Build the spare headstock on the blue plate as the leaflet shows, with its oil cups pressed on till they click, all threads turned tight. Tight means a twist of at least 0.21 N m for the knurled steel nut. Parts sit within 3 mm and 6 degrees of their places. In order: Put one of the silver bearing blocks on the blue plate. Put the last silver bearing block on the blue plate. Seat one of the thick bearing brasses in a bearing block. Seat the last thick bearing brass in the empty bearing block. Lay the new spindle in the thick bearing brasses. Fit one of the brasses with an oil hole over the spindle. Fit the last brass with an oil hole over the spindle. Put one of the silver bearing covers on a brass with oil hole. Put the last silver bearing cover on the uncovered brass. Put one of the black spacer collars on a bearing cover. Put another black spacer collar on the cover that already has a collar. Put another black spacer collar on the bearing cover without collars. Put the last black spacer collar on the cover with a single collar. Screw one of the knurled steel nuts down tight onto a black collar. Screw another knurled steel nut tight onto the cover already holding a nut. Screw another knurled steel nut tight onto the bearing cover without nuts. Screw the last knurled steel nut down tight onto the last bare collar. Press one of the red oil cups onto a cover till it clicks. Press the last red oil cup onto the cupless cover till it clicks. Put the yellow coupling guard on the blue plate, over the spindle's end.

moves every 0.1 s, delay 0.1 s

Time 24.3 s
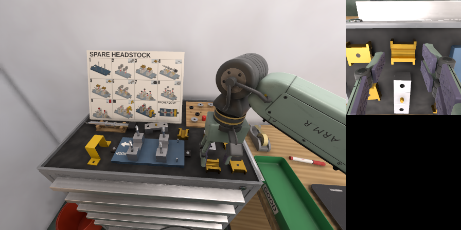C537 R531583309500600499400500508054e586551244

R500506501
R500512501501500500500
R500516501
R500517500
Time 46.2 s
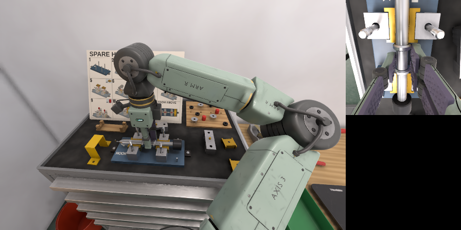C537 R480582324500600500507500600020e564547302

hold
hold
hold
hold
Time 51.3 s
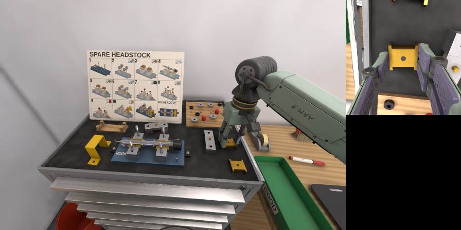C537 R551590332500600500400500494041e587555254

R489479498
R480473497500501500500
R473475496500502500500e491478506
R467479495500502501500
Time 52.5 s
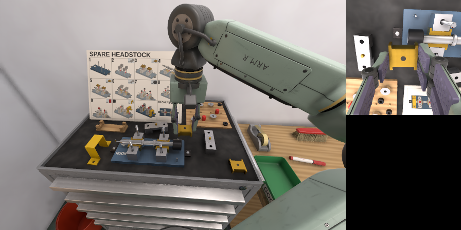C537 R507565325501600500400501503041e575536273

R465497495500502501500e487497525
R475506497500502501500e491501519
R484514498
R492517499
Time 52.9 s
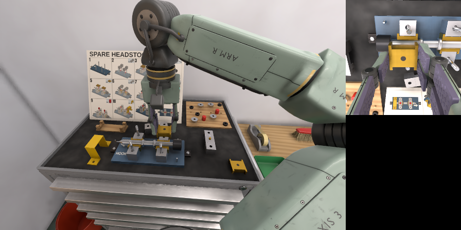C537 R493566323500600500400500507041e569533282

R498514500
R500509500
hold
hold
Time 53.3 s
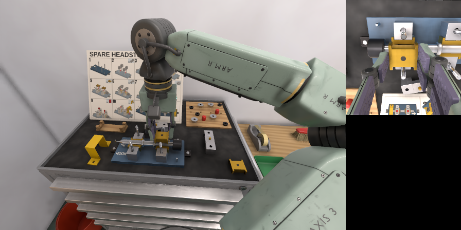C537 R492571323500600500400500507041e569534284

hold
R500503500
R500507500
R500508500
R500508500
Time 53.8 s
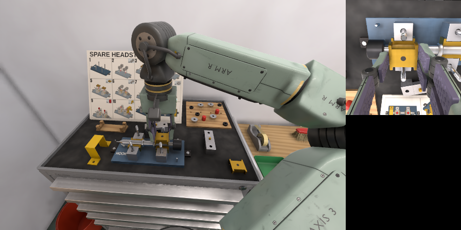C537 R492573323500600500400500507041e570535284

R500507500
R500507500e502510507
R500506500e503513510
R500505500e502512509
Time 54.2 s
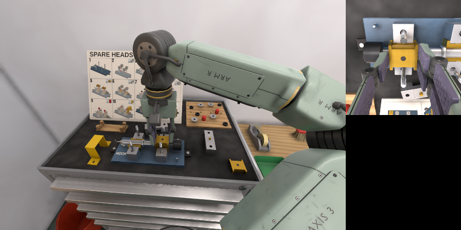C537 R492576323500600500400500507041e571538285

R500503500e501506505
hold
hold
hold
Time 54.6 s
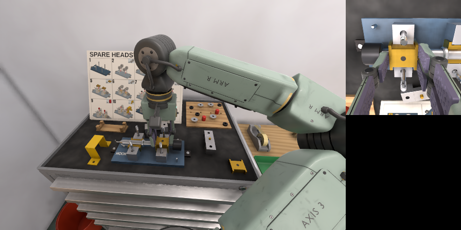C537 R492578323500600500400500507041e571541288

R500501500500499500510
R500501500500499500506
hold
hold
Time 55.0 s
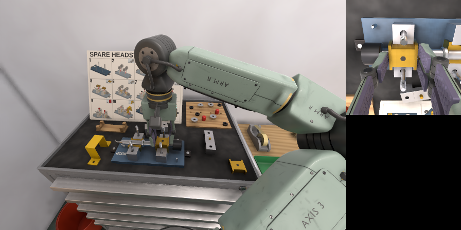C537 R492578323500600500400500506045e571541288

R500499499
R500494499
R500487500
R500475500
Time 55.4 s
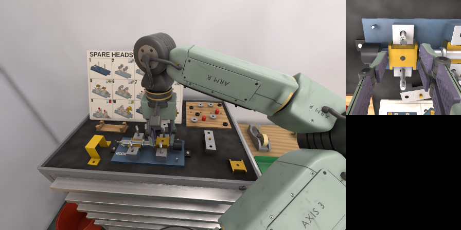C537 R492576323500600500400500506047e571541288

R501465500
R504460499
R509462498500501500503e495486492
R518473496e502493487
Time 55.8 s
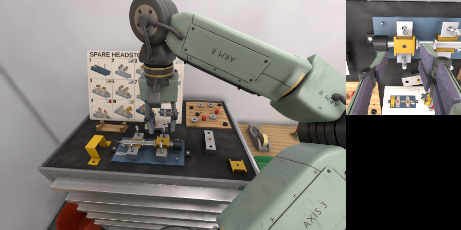C537 R493561323500600500400500506047e569536287

R526487494500500499500
R532502493
R534512492e521519479
R540519491e524516464
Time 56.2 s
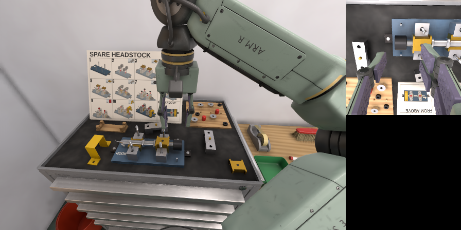C537 R504557320500600501400500506050e572537281

R544521490e522512452
R547523489e518507441
R547523489e514507442
R546523489e509507445
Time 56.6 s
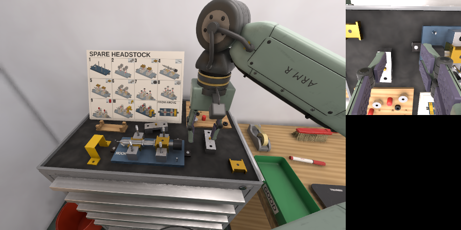C537 R523566316500600500400500506050e582543262

R546524489e505508448
R544523489e503511455
R542522490e504517464
R532519493e501511473
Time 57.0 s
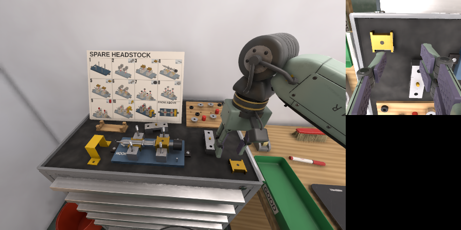C537 R542577311500600500400500506050e585547240

R521517495e497502479
R510512498e497498487
R504508499e498499495
R501504500
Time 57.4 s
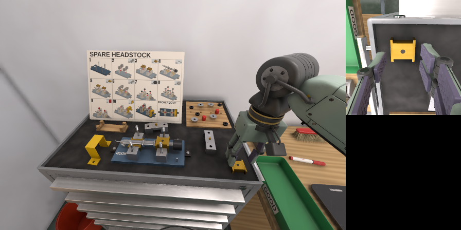C537 R550583309500600500400500506050e585550231

R500501500500500500500
hold
hold
R499504500
R499507500
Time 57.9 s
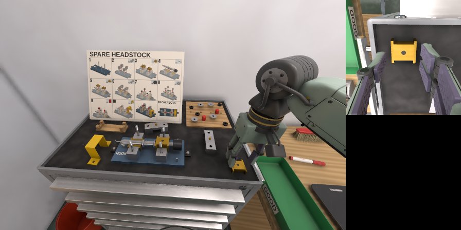C537 R550584309500600500400500506050e585550230

R500510501
R500512500
R500510500
R500506500
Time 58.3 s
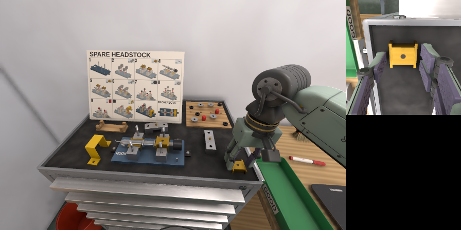C537 R550589309500600500400500506050e585553230

hold
hold
R500500500500500500481
hold
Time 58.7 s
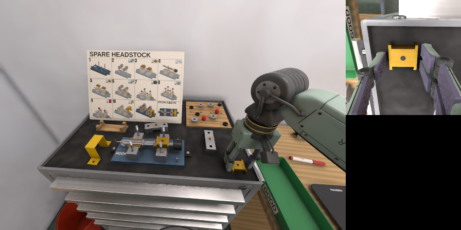C537 R550590309500600500400500506050e586553230

hold
hold
hold
hold
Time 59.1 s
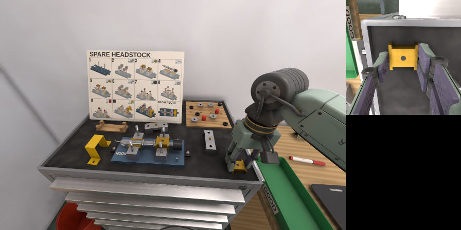C537 R550590309500600500400500506041e586553230

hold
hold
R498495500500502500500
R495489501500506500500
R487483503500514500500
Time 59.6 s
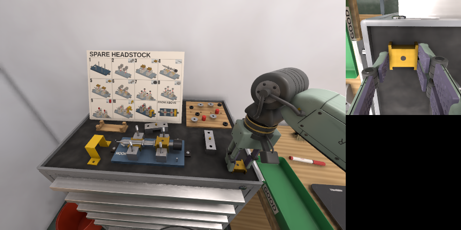C537 R550589309500600500400500508041e585553230

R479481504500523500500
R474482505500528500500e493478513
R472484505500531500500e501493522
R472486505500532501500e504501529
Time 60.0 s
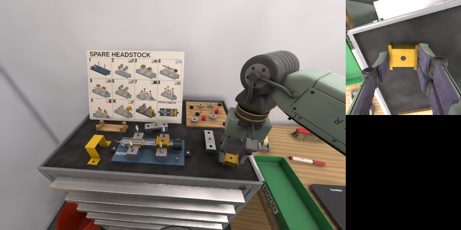C537 R542581311501600500407501537041e582543233

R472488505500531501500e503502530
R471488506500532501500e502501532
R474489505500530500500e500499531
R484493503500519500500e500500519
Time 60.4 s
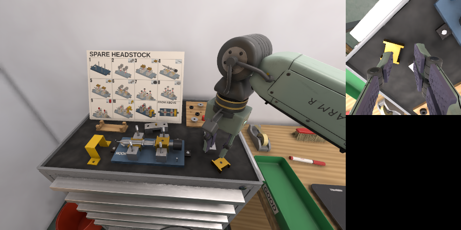C537 R531576313500600500430500571031e583543246

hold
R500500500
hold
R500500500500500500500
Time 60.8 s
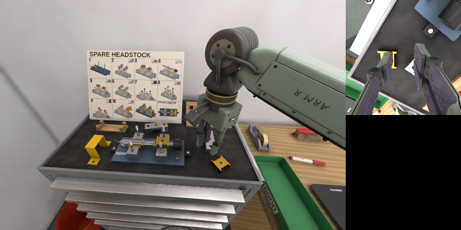C537 R526574314500600500448500585031e583543251

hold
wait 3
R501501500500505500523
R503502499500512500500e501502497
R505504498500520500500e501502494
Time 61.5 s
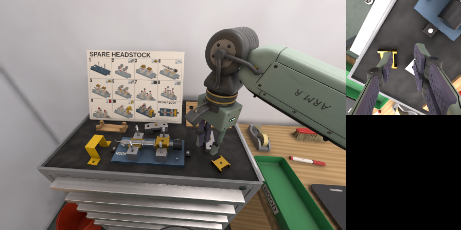C537 R526574314500600500450500586032e583543251

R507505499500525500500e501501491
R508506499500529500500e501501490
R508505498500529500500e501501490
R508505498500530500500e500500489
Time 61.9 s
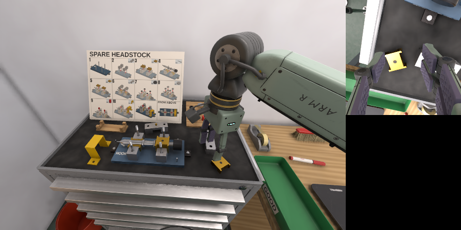C537 R529576313500600500482500598054e583543248

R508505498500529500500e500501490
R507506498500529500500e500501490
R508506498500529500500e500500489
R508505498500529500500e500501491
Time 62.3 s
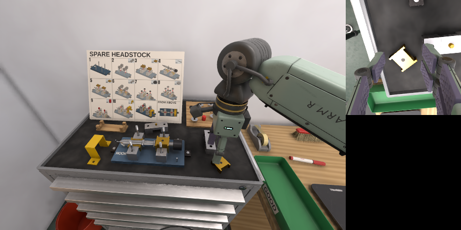C537 R532578312500600500526500597054e583543243

R508505498501530500500e499501491
R507506499501529500500e499500490
R507506499500528500500e500501492
R507506498500525500500e499501493
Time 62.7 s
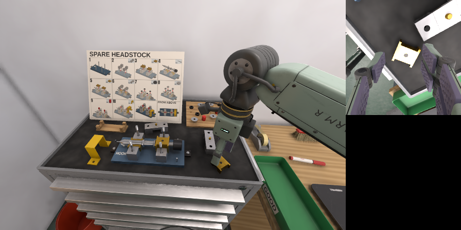C537 R535581312500600500565500576054e583544239

R506506498500522500500e501504495
R504505499500514500500e502504497
R502505500500507500500e501502498
R501503500500503500500
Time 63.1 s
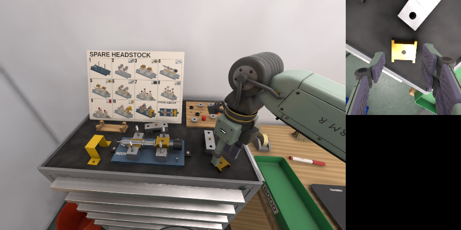C537 R538583311500600500585500552054e583545237

R500501500
hold
hold
R500504500
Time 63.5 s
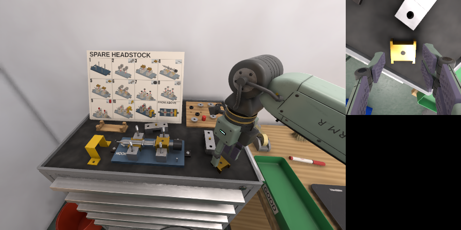C537 R538584311500600500587500550054e583545236

R500507499
R500510499
R500511500
R499509500
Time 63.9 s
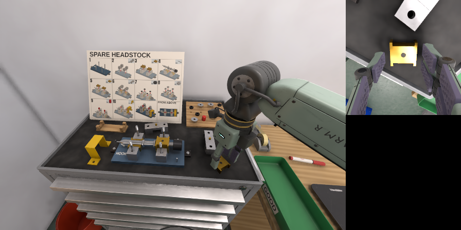C537 R538588311500600500587500550054e584546236

R499506500
hold
hold
R501500500500500500477
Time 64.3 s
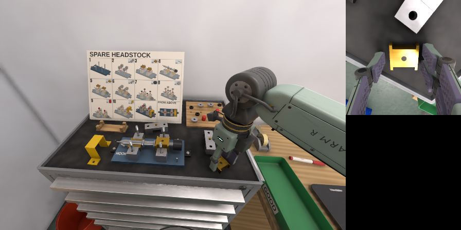C537 R538590311500600500587500550054e584548236

hold
R500500500
hold
hold
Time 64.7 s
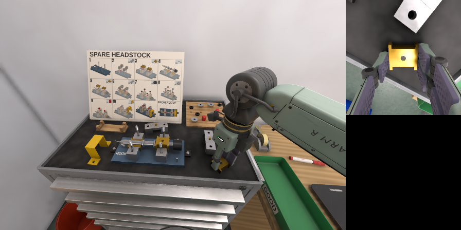C537 R538590311500600500587500550041e584548236

hold
hold
hold
R499494500
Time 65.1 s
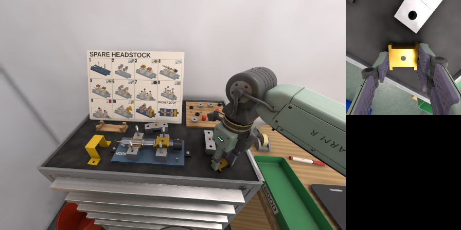C537 R538590311500600500587500550041e584548236

R497487501
R491478502500502500500e496489509
R482471503500505500500e496488518
R470471506500508500500e498491533
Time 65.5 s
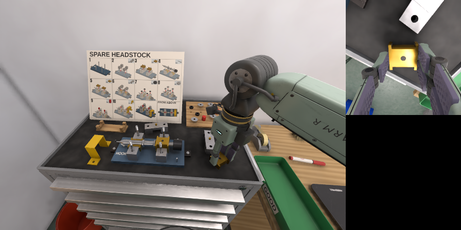C537 R535583311500600500588500548041e584545237

R459473509500510500500e498494548
R455477510500511500500e495495556
R452477509500512500500e489489554
R451478509500512501500e482484550
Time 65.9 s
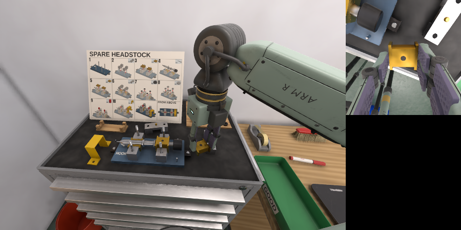C537 R520573314500600500593499536041e582541255

R452481509500512501500e477479541
R450485510500512501500e474480541
R449490511500512500500e472485544
R448495511500513500500e470493550
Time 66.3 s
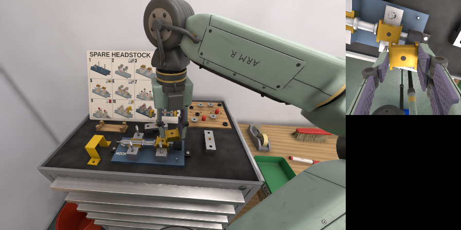C537 R496564319500600500599500517041e573533275

R449498510500513501500e469501552
R452503510501512501500e469509552
R457509509501510501500e470509543
R472515506500507501500e482506523
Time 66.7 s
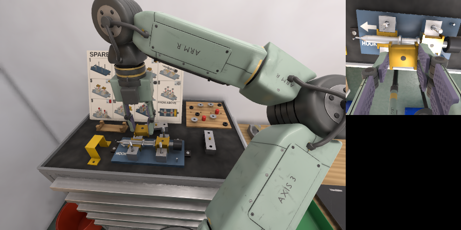C537 R475564323501600500600499499041e559532297

R485518503500504501500e493504510
R495516501e500504503
R499510501e502503501
Re501502500
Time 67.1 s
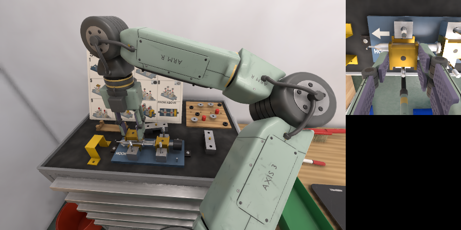C537 R469570324500600500600500494041e553534304

R500501500
hold
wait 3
R501499501
hold
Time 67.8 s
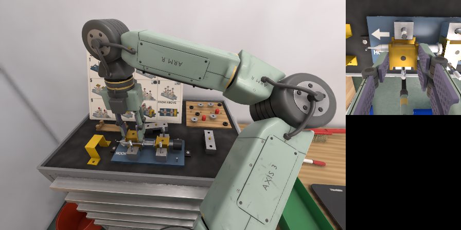C537 R469571325500600500600500494041e554535304

R501500500500501500500
R500500500
hold
hold
R500503500
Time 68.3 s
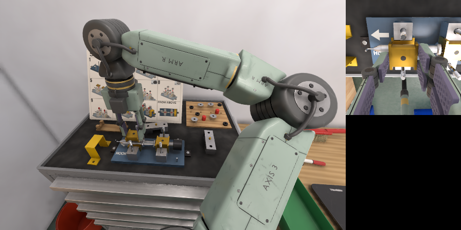C537 R469571325500600500600500493041e554534304

R499506499500499500500
R499508500
R500507500
R500507500
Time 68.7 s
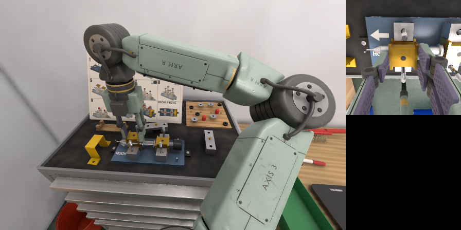C537 R469574325500600500600500494041e554535304

R500507499
R500506500
R500505500
hold
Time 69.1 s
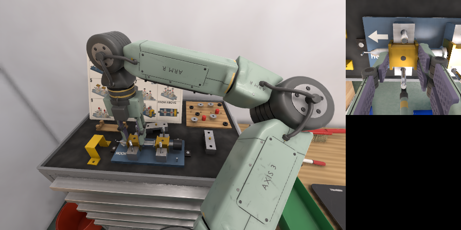C537 R469577325500600500600500494041e555536304

hold
R500500500
hold
R500501500499500500510
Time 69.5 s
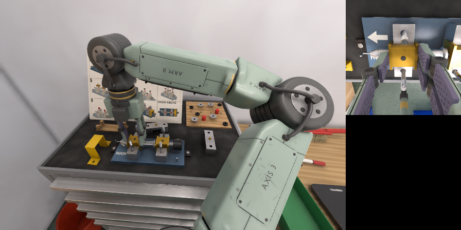C537 R469577325500600500600500494041e555537304

R500501500499500500506
R500500500500500500500
hold
R501499500
